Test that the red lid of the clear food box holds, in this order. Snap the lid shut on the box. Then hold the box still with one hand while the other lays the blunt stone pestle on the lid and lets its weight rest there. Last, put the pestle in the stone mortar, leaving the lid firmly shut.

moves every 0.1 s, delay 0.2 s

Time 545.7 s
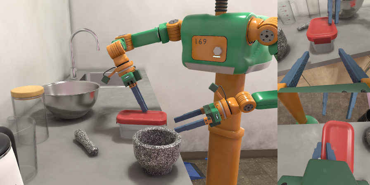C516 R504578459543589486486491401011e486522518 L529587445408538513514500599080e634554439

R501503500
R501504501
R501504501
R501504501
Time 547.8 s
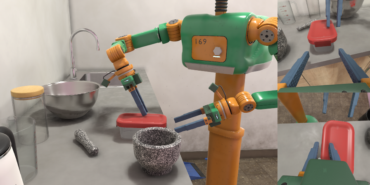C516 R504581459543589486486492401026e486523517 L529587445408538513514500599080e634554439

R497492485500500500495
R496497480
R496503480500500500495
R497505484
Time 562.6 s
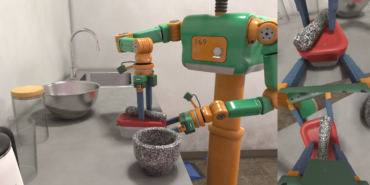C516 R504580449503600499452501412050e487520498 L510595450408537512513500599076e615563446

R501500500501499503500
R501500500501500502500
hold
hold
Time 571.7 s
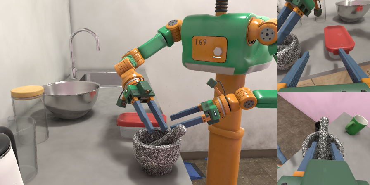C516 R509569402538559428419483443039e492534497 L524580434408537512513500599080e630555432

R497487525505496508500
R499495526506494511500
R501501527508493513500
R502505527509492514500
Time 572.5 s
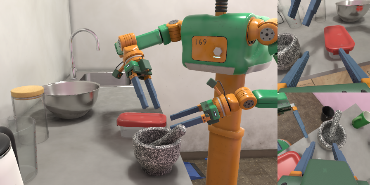C516 R507563424527580446435474429045e486524506 L524580434408537512513500599080e630555432

R500504527510493515500
R500504527510493515500
R500504528509492515500
R500504529509492514500
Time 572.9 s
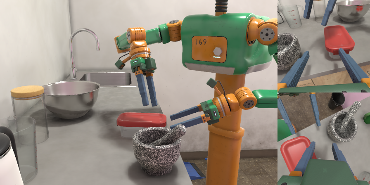C516 R507565435513590460449471419045e485520507 L524580434408537512513500599080e630555432

R500503529510493514500
R499503528510493515500
R498503526510492515500
R498503525510492514500
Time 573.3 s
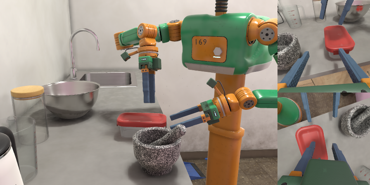C516 R507566447497596473464473411045e485518506 L524580434408537512513500599080e630555432

R498502525510493514500
R497503524509493514500
R497506521508493513500e501496491
R495512516506495509500e500496497
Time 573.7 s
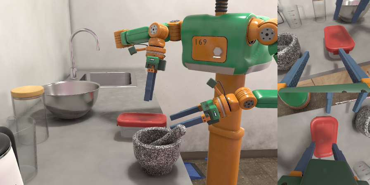C516 R506567457479597484479480404045e485517503 L524580434408537512513500599080e630555432

R492517510504498505500e500501502
R492518504502499503500e500504503
R493514501e500505504
R496509500
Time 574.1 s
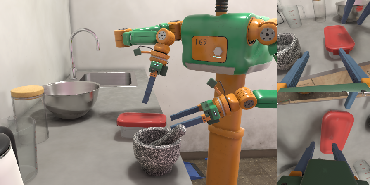C516 R503573463468594490487486402045e485517503 L524580434408537512513500599080e630555432

hold
hold
hold
hold
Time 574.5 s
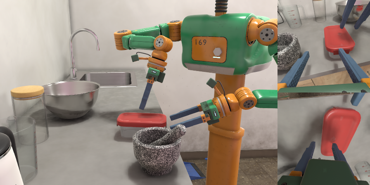C516 R501576463468594490488486402045e485518504 L524580434408537512513500599080e630555432

R500500500
R501500499
hold
hold
hold
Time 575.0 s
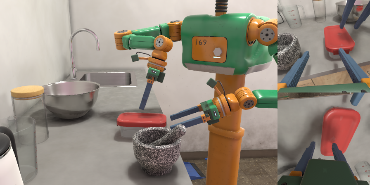C516 R501576462468594490488486402045e485518504 L524580434408537512513500599080e630555432

hold
R500501500
R500503500
R501505501
R501505501501500500500
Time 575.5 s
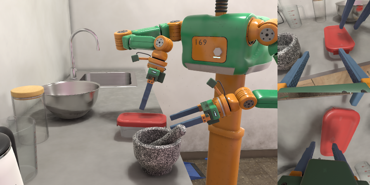C516 R501577462468594490487486402045e485518504 L524580434408537512513500599080e630555432

R501505500
R500506500
R500506501
R500505501
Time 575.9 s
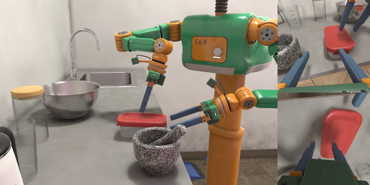C516 R501579462468594491487487402045e485519503 L524580434408537512513500599080e630555432

R501505501
R501505500
R501505500
R501505501
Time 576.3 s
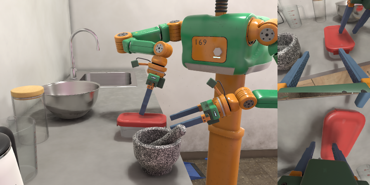C516 R501582462468594491487487402045e486521504 L524580434408537512513500599080e630555432

R501500501
hold
hold
hold
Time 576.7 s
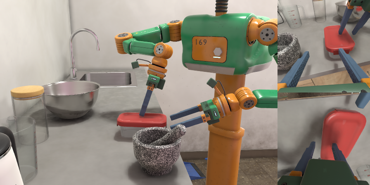C516 R501582462468594491487486402045e486521504 L524580434408537512513500599080e630555432

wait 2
L502499500
R501499501499501500500 L505498498
R501498502499501500493 L510495494
R501498501 L518492488
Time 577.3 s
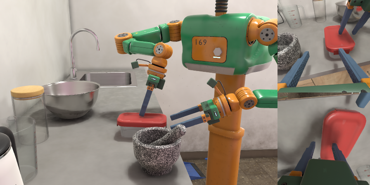C516 R501582462468594491487486402045e486521504 L525580433408537512513500599080e631554432

R501499500500501500493 L525489484
L527488482
R501499501500500500493 L526488483
L520491487
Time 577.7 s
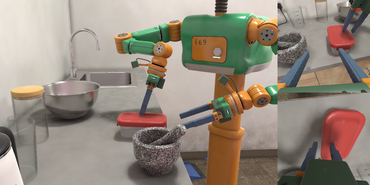C516 R501582462468594491486486402033e486521504 L534575427408537512513500599080e639543423

R500500501500500500493 L513494491
L507497495
R500500501500500500493
hold
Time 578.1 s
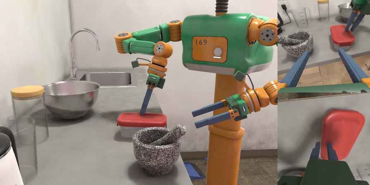C516 R501581462468594491486486402019e486521504 L540573422408537512513500599080e642529415

R501500501500500500495
hold
hold
hold
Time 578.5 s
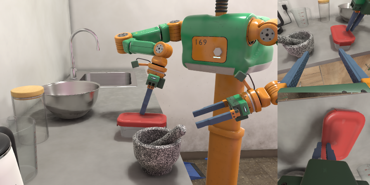C516 R501581462468594491486486402011e486521504 L540573422408537512513500599080e642529414

hold
R500500502
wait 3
R500496501
R499492501500499500500
R498488498499497500500
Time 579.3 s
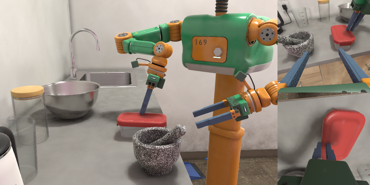C516 R501581462468594491486486402011e486521504 L540573422408537512513500599080e642529414

R496485494500495501500
R493486489500490501500
R490488486499486501500
R489491487499484500500
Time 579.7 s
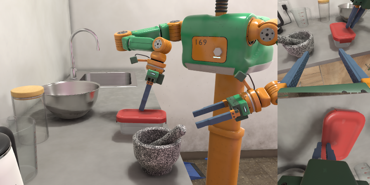C516 R499576460468594490492487401011e485517504 L540573422408537512513500599080e642529414

R490493489499483500500
R492494493499482501500
R494495495499482501500
R496496497500482501500
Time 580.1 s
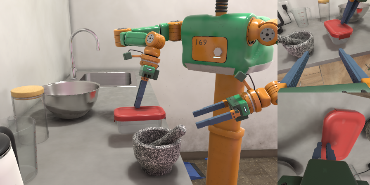C516 R495573454473594482516486402011e484514509 L540573422408537512513500599080e642529414

R497497499500482501500
R498498500499482500500
R498499501499482500500
R498501500500483501500
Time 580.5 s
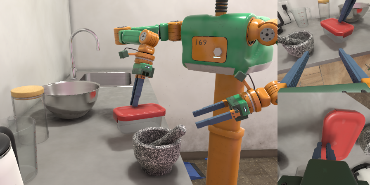C516 R493571453478594475542486410011e484514515 L540573422408537512513500599080e642529414

R498502499500483501500
R497504497500482500500
R495505495499482500500
R495506495499483500500
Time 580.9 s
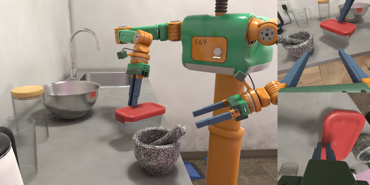C516 R492572453485594470564486425011e484514519 L540573422408537512513500599080e642529414

R495506495500485501500
R496505496500489501500e500499497
R499504498500493500500e499497499
R500501499499496500500
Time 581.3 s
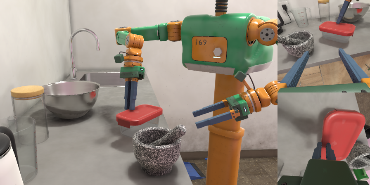C516 R489575450492594468580487442011e484514519 L540573422408537512513500599080e642528414

hold
R501499501
hold
R501501501
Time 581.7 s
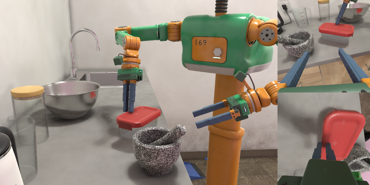C516 R489575449494594467583486446011e484514519 L540573422408537512513500599080e642529414

R501506501501500500500
R501511501501500499500
R501513500501500499500
R501512500
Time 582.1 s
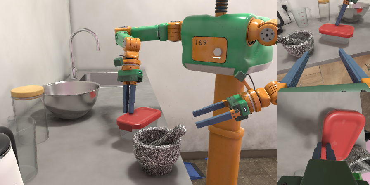C516 R489578450495594468583486446011e484515519 L540573422408537512513500599080e642529414

R502507501
R501502501500500500519
R501500501
hold
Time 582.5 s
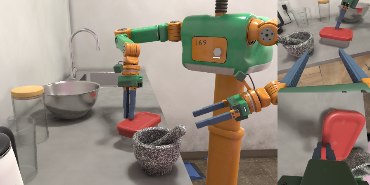C516 R489582449495595468583487446018e484516518 L540573422408537512513500599080e642529414

hold
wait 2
R500496501
R500491502
R499484504
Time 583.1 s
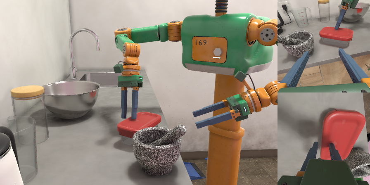C516 R489581449495595468583487446030e484516518 L540573422408537512513500599080e642529414

R497477506500500500540
R492470511
R488465516
R485463520
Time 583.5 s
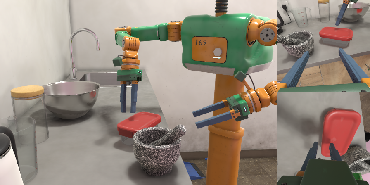C516 R488573451495595468583486446049e485512522 L540573422408537512513500599080e642529414

R484464521
R488473516
R492482510
R496491505
